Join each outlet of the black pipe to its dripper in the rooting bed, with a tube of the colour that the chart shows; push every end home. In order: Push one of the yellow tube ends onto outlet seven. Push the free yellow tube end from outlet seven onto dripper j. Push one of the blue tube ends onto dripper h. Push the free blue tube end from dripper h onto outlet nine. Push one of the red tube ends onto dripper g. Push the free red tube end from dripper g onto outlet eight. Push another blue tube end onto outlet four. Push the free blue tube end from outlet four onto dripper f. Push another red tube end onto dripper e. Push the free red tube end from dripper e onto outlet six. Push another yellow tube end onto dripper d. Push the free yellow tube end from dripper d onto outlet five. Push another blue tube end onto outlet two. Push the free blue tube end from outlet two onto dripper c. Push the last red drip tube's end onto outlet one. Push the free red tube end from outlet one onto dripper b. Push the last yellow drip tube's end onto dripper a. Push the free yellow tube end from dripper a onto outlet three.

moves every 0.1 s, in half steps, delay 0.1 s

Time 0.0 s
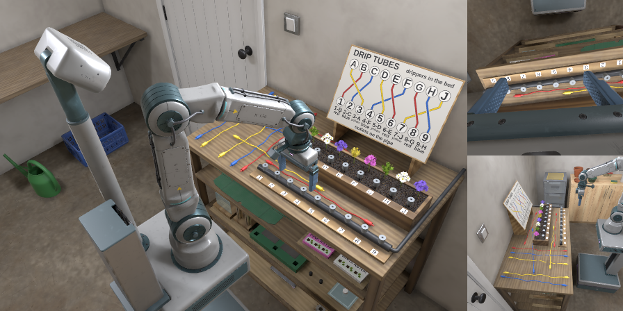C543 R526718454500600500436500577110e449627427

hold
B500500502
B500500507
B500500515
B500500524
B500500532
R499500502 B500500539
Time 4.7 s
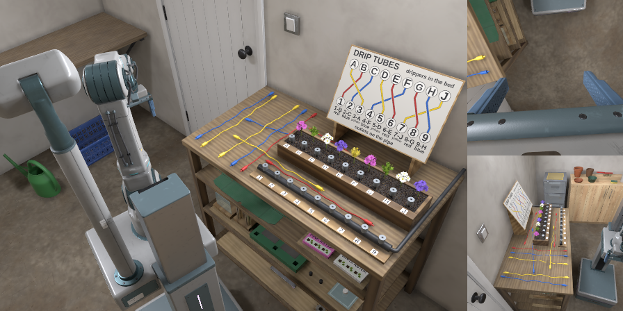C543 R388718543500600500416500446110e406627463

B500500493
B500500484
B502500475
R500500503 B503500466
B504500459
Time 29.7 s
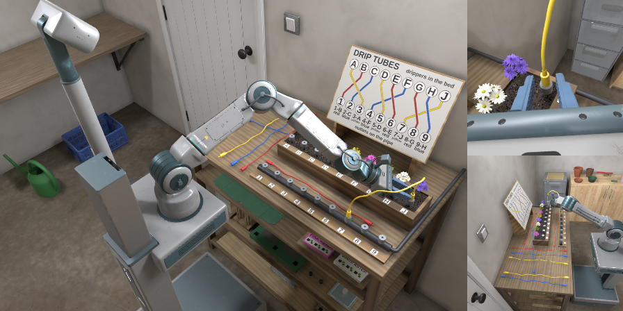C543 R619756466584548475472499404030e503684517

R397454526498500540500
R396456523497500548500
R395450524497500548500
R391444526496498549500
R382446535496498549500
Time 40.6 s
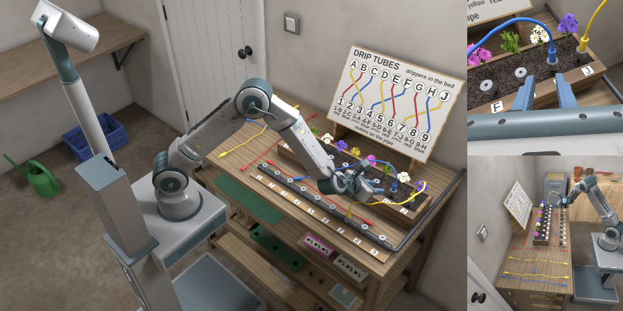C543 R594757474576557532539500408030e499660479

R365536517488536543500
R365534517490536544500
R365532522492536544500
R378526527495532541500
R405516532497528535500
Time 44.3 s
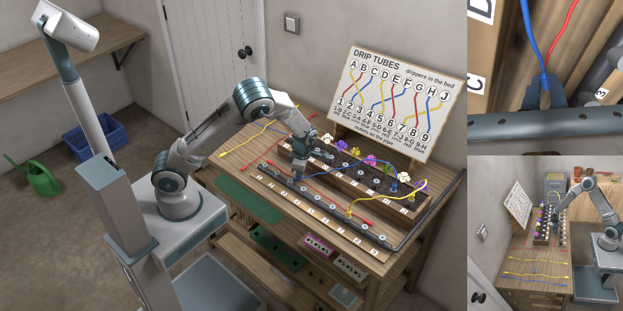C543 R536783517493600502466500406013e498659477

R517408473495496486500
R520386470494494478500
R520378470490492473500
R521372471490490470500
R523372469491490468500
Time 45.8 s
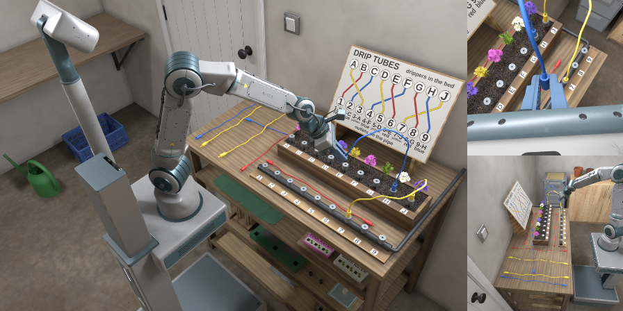C543 R568720473562578491486500401012e455631470

R578508391496492465500
R576514394498492466500
R570530402498490466500
R565548409497490468500
R552578429497492470500e603560499
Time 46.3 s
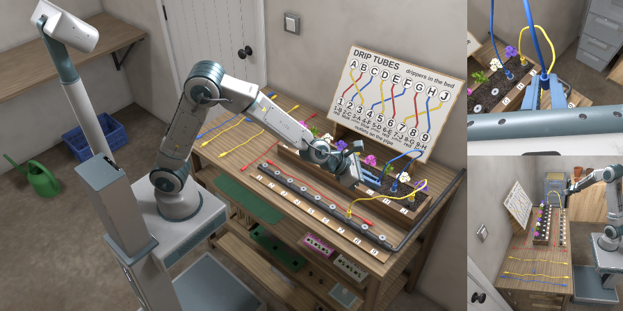C543 R587725447582557496495500400012e469637466

R537602450498496476500e604570487
R519620471499498484500
R507624490
R500610500
R499588502
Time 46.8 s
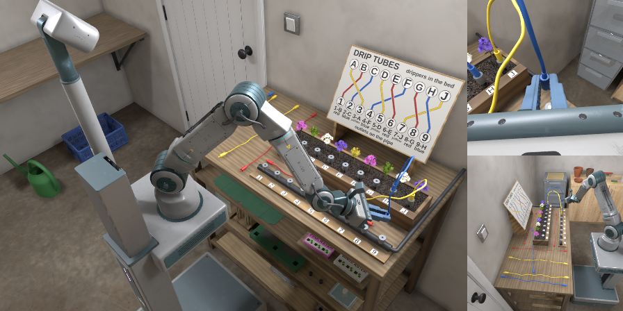C543 R594751438590544498498500400012e493653465

R500560500
R500538500
R499518502
hold
hold
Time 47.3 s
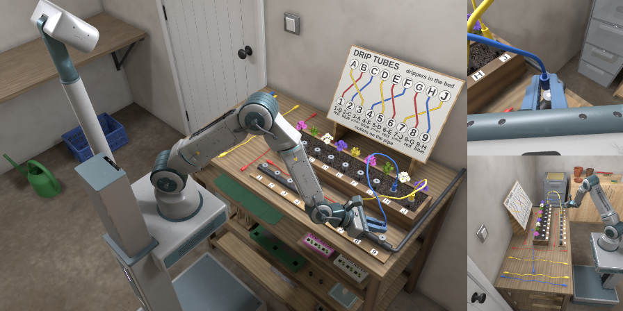C543 R594763438590544498498500400012e501663465

hold
hold
hold
R501508498501500498500
R502518494
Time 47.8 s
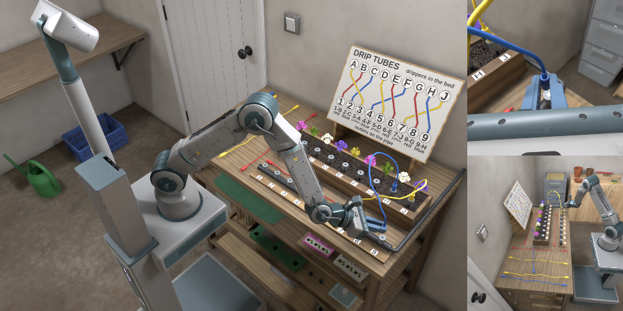C543 R594763438590544498498500400012e501663465

R502524494e518524509
R501524496500500497500e518524516
R502520501e517522517
R500514500e512516514
R500508500e507508510
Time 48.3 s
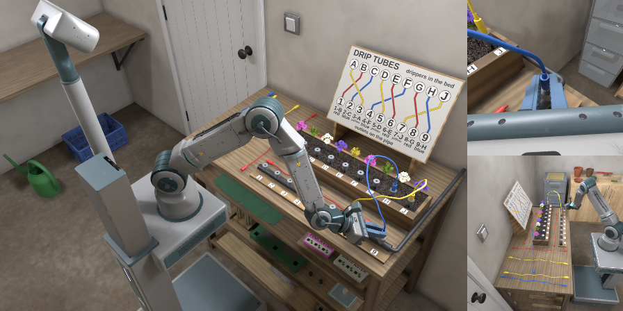C543 R594768437590543498498500400012e505668467

hold
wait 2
R500512500500500503500
R502520501499500504500
R502526501
R502530501501500506500
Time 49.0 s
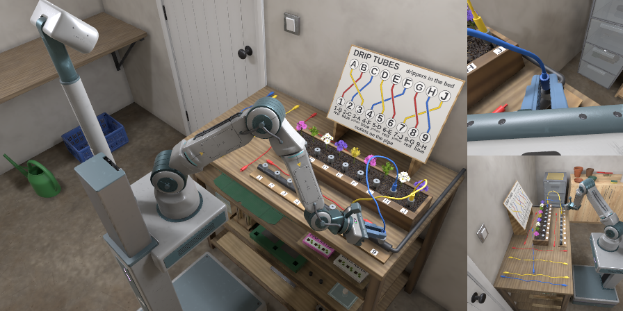C543 R594769437591542498498500400012e507670468

hold
R500520500
hold
hold
R500508500
R500498500
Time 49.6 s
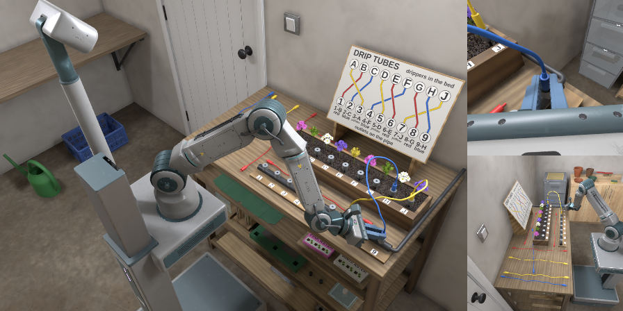C543 R594770437591542498498500400012e507671468

R500496500
hold
hold
R500496500500500500518
hold
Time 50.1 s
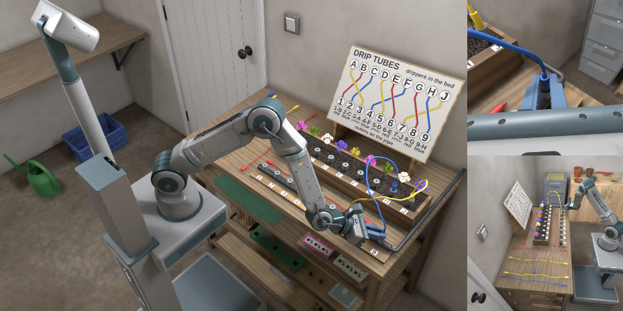C543 R594770437589545498498500400012e506670468

hold
hold
R493498500
R479488502
R458472494500500503500
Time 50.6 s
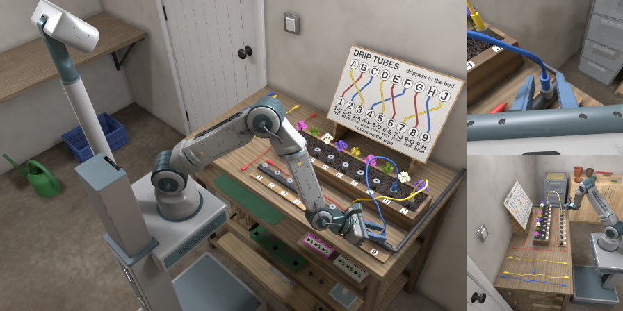C543 R593769437589545498498500400030e506669468

R434450481500500510500
R414436471501500518500
R403426473503500527500e398400477
R400434501502500531500e387402488
R402452542502502534500
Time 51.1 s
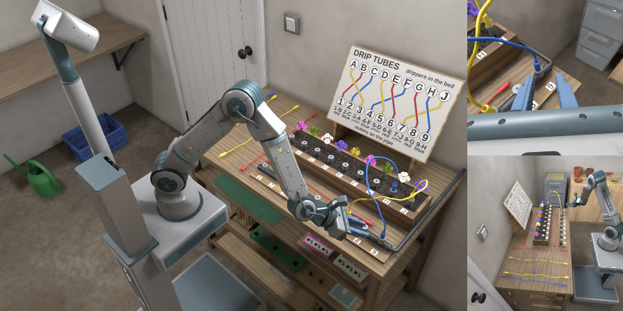C543 R574755432582557498497501400030e491652466

R413478587503502537500
R430498612503504537500
R441512623501506536500
R448518628504510535500
R449518629504512535500
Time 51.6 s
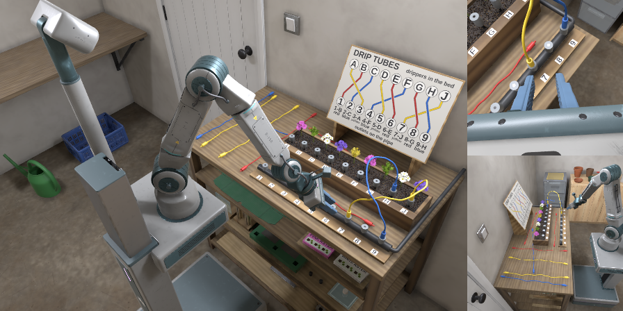C543 R555752456562579497493501400030e469637473

R447516625504516535500e481490486
R447516625505518536500e499498494
R447518630507520538500
R448520631510522537500
R448520628510526537500
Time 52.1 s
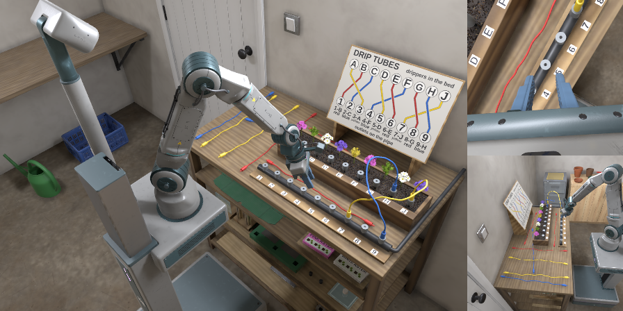C543 R541756487534594493477501403030e466635474

R449518626513530537500
R449518626515532536500
R449518626517534535500
R447520625517536535500
R447528620519538534500
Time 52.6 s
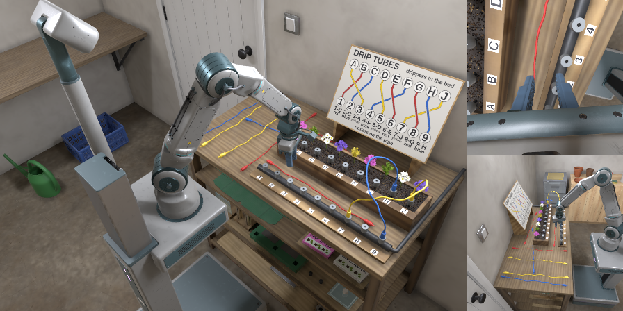C543 R528761519503600500451501413030e475640481

R444538610522540531500
R447548588521536525500
R456554560519526519500
R466552532512516511500
R478538516506508505500
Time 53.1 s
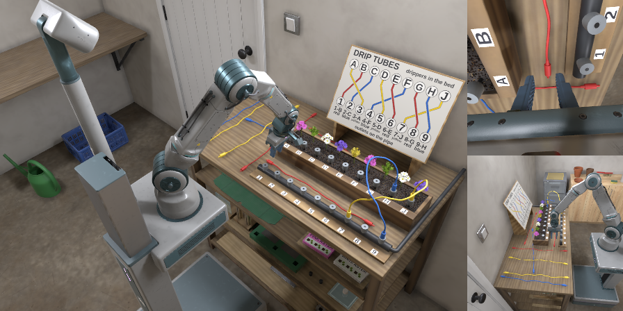C543 R514773542482597519428500431030e489650486

R486522509503504502500
hold
R500502500
hold
hold
R496514502
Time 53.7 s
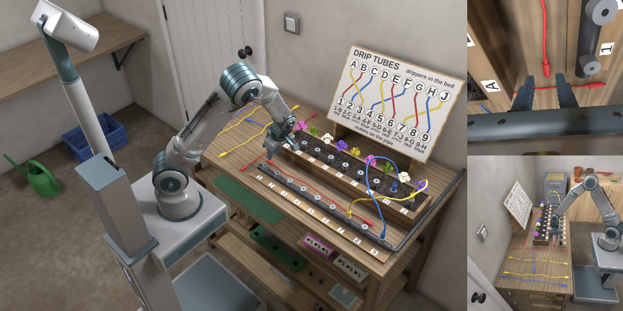C543 R513775543481596520427500432030e490651486

R492528504500498500500
R488540506
R491544506500498500500
R493538502
R497528500
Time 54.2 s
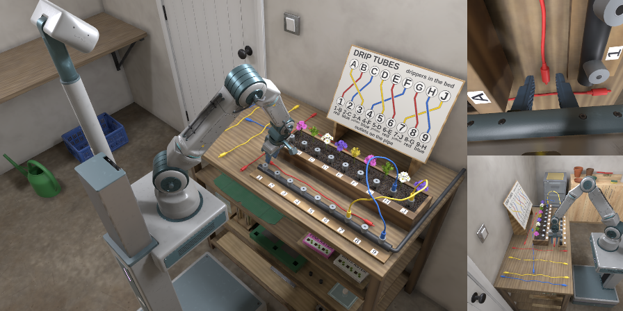C543 R511784545481596520427500431030e495656489

R498514499
R500506500
hold
R500500500500500500470
hold
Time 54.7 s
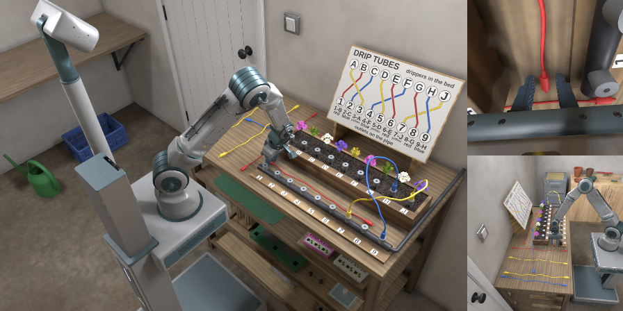C543 R510786545481596520427500431030e496658490

hold
hold
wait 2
R500484500
R499464502498500499500
R490432510492500494500
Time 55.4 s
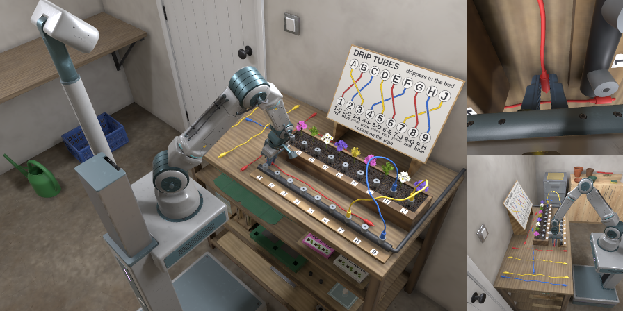C543 R510786545481596520427500431013e495657489

R479408522484502488500
R469392535477502481500
R462386541469502477500
R461384543468500476500
R460384545466500475500
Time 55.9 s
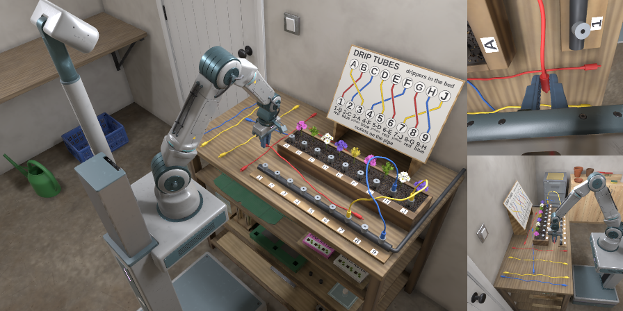C543 R505763550493600506426499432013e473641497

R460384545468500476500
R461382543468500476500
R461380543468500476500
R464378538468500476500
R479376525469498477500
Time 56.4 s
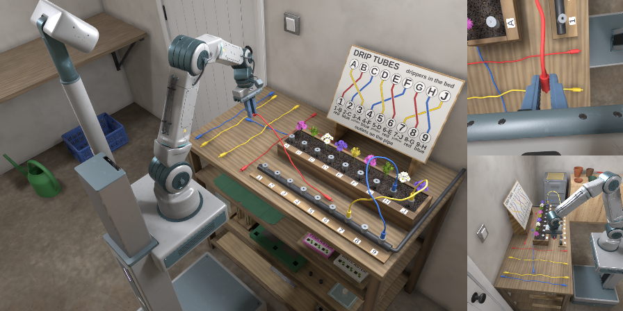C543 R494733561514597478426496433013e454635504

R499376504471496479500
R531388471471496479500
R561410441472494477500
R585438419474494478500
R595460408475492479500
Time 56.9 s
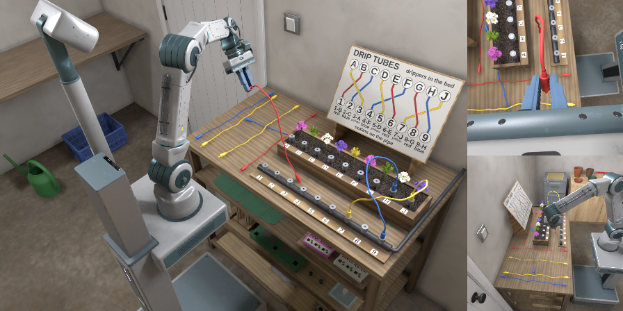C543 R497704559533584457427494432013e448634504

R597474405475492479500
R597480405477490481500
R599490406480488480500
R601502408481488481500
R601522413484486481500
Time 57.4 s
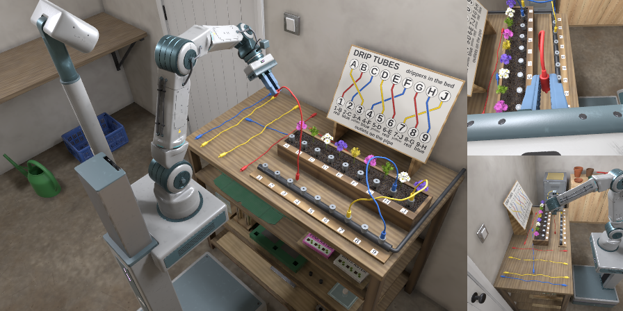C543 R521697536550567445431493428013e447631497

R599542419486486482500
R596564427487484483500
R592580436487484483500
R585594449489482484500
R576604457491482486500
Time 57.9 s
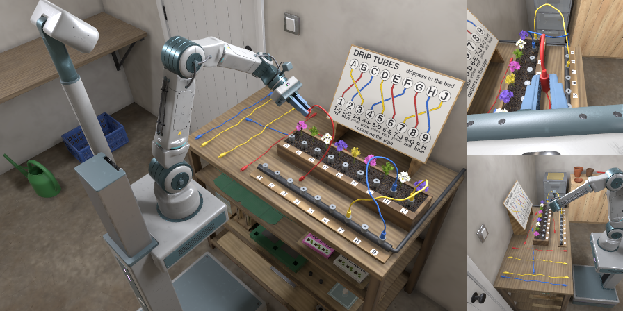C543 R546708516566551445439494421013e453633496

R572610459493480485500
R573612462495480486500e583546526
R576610461497480488500
R582602459497480488500
R594580453498478489500
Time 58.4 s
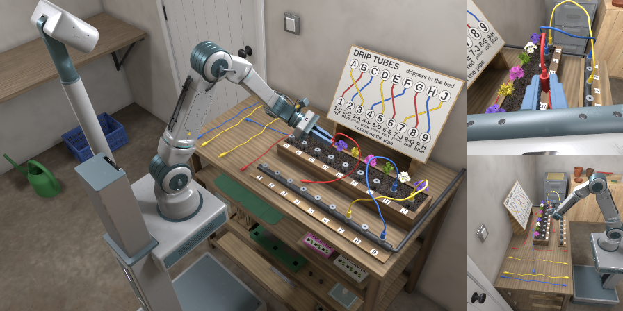C543 R565733506580538453451496413013e472643503

R606554447498478489500
R613530442500478490500
R612520443500480490500
R594520453500484493500
R571528465499488494500
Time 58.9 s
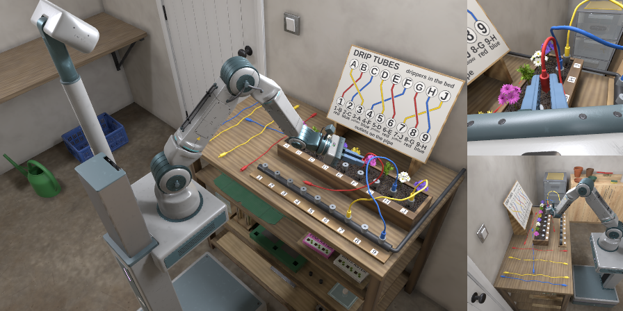C543 R592745494590529468467499406013e491656500

R540532480
R516530492
R504518498
hold
R498502499
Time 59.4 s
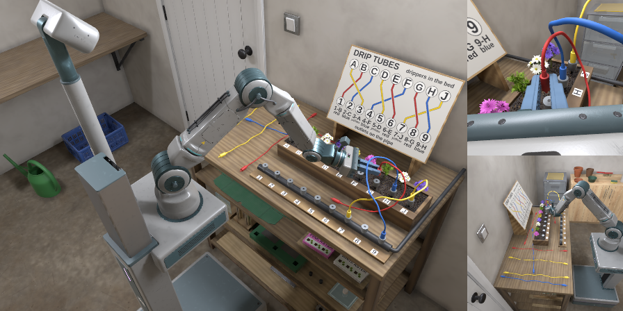C543 R602752489593526473472500404013e499663497

hold
R498502499
R498510499500500497500
R498522496499498494500
R497528498
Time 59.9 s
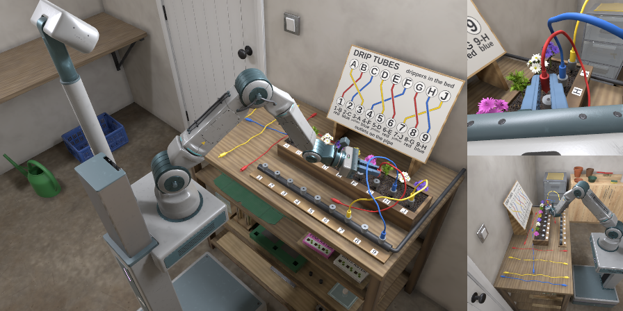C543 R601752489593526473472500404013e499664498

R500528497
R498526499
R500526500500500503500
R500530500
R501530498502500507500
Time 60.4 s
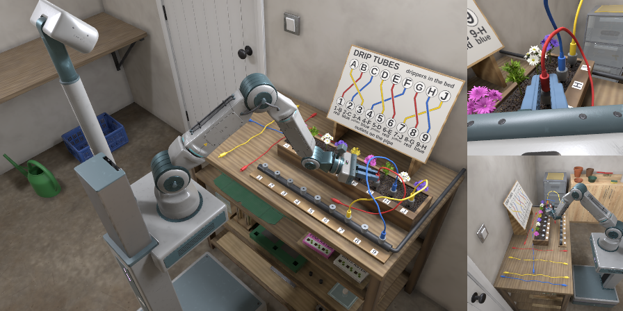C543 R601758488594523473472500404013e503669498

R501528498
R500522500
hold
hold
hold
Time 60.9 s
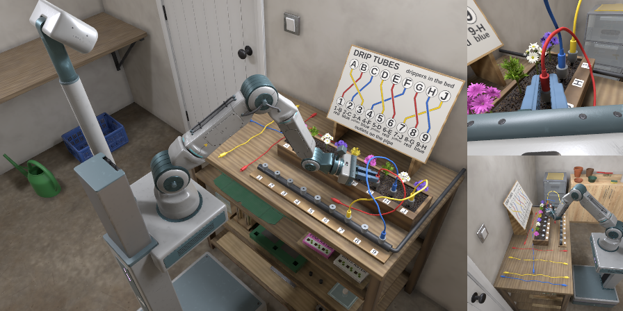C543 R601759488594523473472501404013e503670498

hold
R500510500
R500500500
R500496500
hold
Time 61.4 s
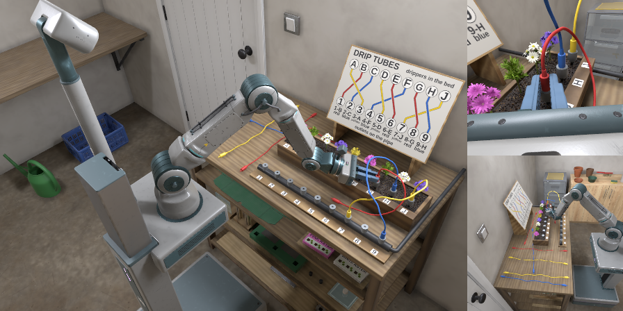C543 R601759488593524473472501404013e503669498

hold
R500496500498502499517
Re502500494
R499500502500500500500
hold
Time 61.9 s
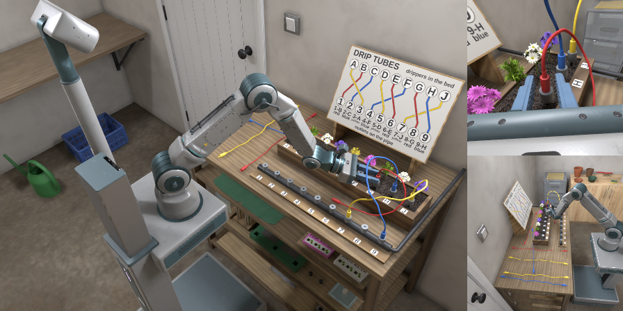C543 R601758488593525473472500404030e502668498

R497500500
R488494503
R475482507502500501500
R461460509513504510500
R454440506527506517500
